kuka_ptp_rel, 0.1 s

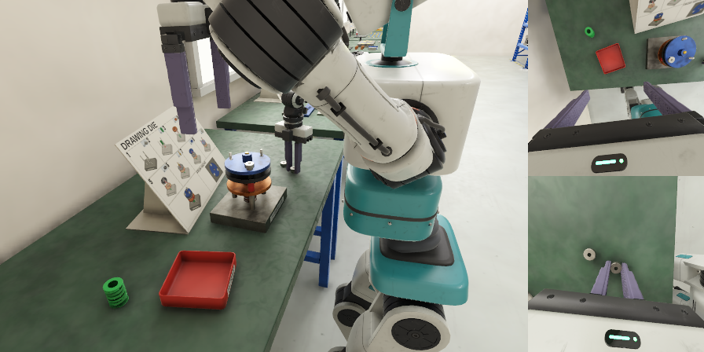R joints 87 76 -103 127 -100 78 -15, 339 -315 859, 0 0 -100, -92 39 0, 25. L joints 145 45 -106 96 131 -110 53, 366 238 1236, 0 0 -100, 0 -100 0, 128. Torso joints 368. Base. Camera 112 724 1394, 28 -84 -47, -96 -29 -5

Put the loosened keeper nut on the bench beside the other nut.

R: PTP_REL {A1 -0.10, A2 -0.05, A3 -0.05, A4 -0.05, A5 -0.08, A6 -0.09, A7 0.06}
R: GRIP(37.7)
